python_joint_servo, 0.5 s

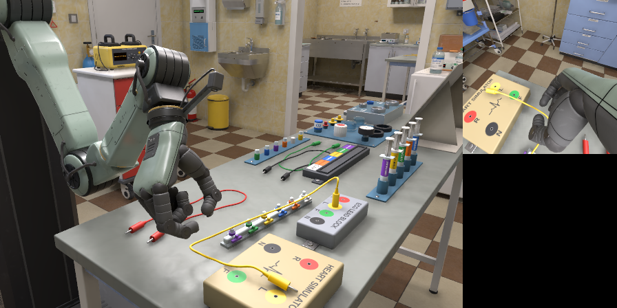R joints -8 25 116 -23 -113 85, 665 22 79, 42 33 -85, 19 -94 -27, 9, tips 22 36 128, 23 77 130, 8 53 90, -13 48 80. Torso joints 498. Base. Camera 1053 -318 375, -66 68 -33, 72 70 1
arm.servo_j([-0.137, 0.434, 2.018, -0.410, -1.974, 1.487])
arm.gripper.move(0.009)
arm.move_thumb(0.022, 0.036, 0.128)
arm.move_index(0.023, 0.077, 0.130)
arm.move_middle(0.008, 0.053, 0.090)
arm.move_ring(-0.013, 0.048, 0.080)
torso.move(0.498)
base.move(0.000, 0.000, 0.000)

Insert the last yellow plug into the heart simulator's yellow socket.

arm.servo_j([-0.137, 0.460, 1.992, -0.410, -1.940, 1.485])
arm.move_thumb(0.022, 0.036, 0.129)
arm.move_index(0.024, 0.076, 0.131)
